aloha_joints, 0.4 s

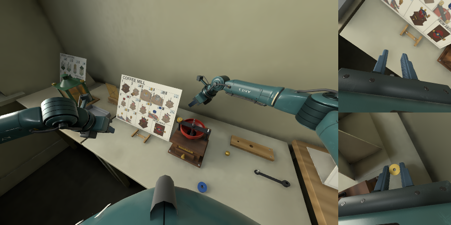R joints 85 36 -95 71 -82 47 -16, 646 -156 156, 39 42 -82, 73 -68 0, 24. L joints 74 70 -77 133 -119 77 59, 427 247 190, 47 -5 -88, -9 -100 0, 31. Torso joints 421. Base. Head -2 41. Camera 113 -3 557, 75 -2 -66, -3 -100 0
[1.292, 1.215, -1.349, 2.315, -2.083, 1.341, 1.038, 0.28, 1.490, 0.634, -1.662, 1.241, -1.426, 0.828, -0.286, 0.22, 0.421, 0.000, 0.000, 0.000, -0.031, 0.719]

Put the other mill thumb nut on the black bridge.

[1.289, 1.215, -1.351, 2.313, -2.086, 1.336, 1.037, 0.28, 1.494, 0.496, -1.676, 1.136, -1.383, 0.829, -0.337, 0.01, 0.422, 0.001, -0.003, -0.068, -0.030, 0.719]
